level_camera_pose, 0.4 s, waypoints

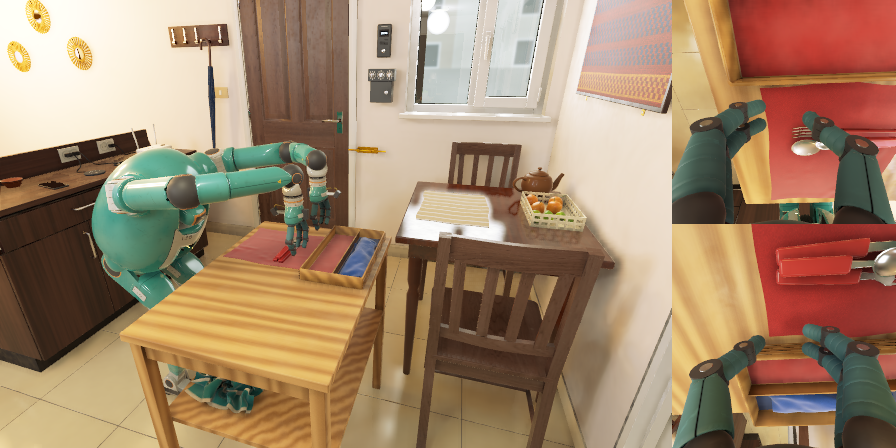R -131 528 1061, 2 100 -1, 31 0 95, 41, tips 0 -30 146, 12 28 146, -12 28 147. L -63 524 1247, 3 100 -1, -39 0 -92, 40, tips 0 30 145, 12 -28 147, -12 -28 147. Base. Camera 1356, 0 39 92, 100 1 0
R467632515502600499531500595041t500500500i500500500m500500500 L484631562503600499461500408040t500500500i500500500m500500500 B500500500

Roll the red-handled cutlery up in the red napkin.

R469634517502600499531500595041 L484633562504600499467500406040t500499500
